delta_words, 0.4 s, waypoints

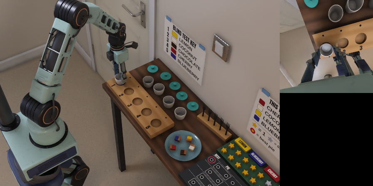R -120 1269 1269, 1 100 0, 55 0 -84, 52. Base. Camera 2164, -1 74 67, 100 2 0

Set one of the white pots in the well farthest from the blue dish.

R down 11 cw 1 close 4 B500500500
